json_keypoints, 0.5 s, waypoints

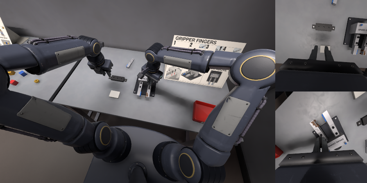R 429 29 119, 0 0 -100, 46 89 0, 4. L 403 290 165, 21 0 -98, 1 -100 0, 23. Base. Head 13 58. Camera 39 16 645, 51 12 -85, 23 -97 0
{"right": {"points": [428.8, 29.1, 238.7, 423.6, 17.9, 118.7, 434.8, 39.6, 118.7]}, "left": {"points": [378.2, 290.1, 282.8, 403.5, 268.4, 165.5, 402.8, 311.8, 165.4]}, "base": [0.0, 0.0, 0.000], "head": [0.229, 1.019]}

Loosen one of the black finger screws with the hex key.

{"right": {"points": [429.3, 29.2, 245.2, 429.7, 18.8, 125.3, 429.2, 38.8, 125.2]}, "left": {"points": [378.3, 290.3, 282.8, 403.6, 268.5, 165.5, 402.9, 311.9, 165.3]}, "base": [0.0, -0.1, 0.000]}
